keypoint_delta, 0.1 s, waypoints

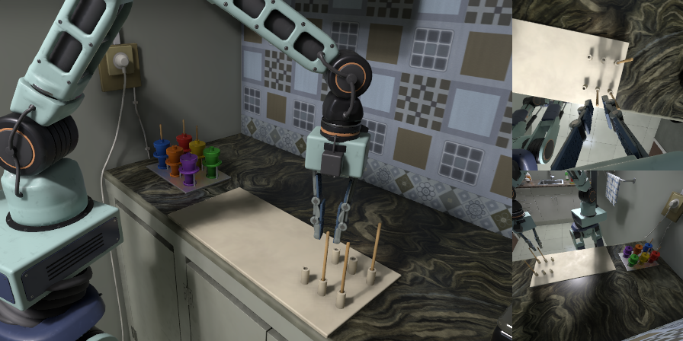R 140 398 620, 0 100 0, 93 0 -38, 23. Base. Camera 560, 1 42 91, 100 -2 0

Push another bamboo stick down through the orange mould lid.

R500511500501499500501499500 B501500500
